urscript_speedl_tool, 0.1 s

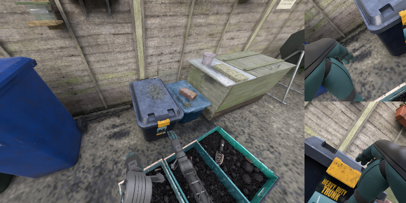R 145 804 386, -23 59 77, -17 -81 57, 96, tips 15 -12 123, 21 106 124, 4 107 125, -13 107 122. L -72 592 135, 0 100 0, 41 0 -91, 96, tips 15 12 123, 21 -106 124, 4 -106 125, -13 -107 122. Base. Camera 1239, 0 70 72, 100 0 0

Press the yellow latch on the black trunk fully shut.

speedl(in_tool([-0.002, -0.004, -0.095, 0.00, 0.00, 0.00]), a=5) # right
rq_move(0) # right
set_thumb([0.000, 0.000, 0.000]) # right
set_index([0.000, 0.000, 0.000]) # right
set_middle([0.000, 0.000, 0.000]) # right
set_ring([0.000, 0.000, 0.000]) # right
speedl(in_tool([0.000, 0.000, 0.000, 0.00, 0.00, 0.00]), a=5) # left
rq_move(0) # left
set_thumb([0.000, 0.000, 0.000]) # left
set_index([0.000, 0.000, 0.000]) # left
set_middle([0.000, 0.000, 0.000]) # left
set_ring([0.000, 0.000, 0.000]) # left
set_base([0.000, 0.000, 0.00])
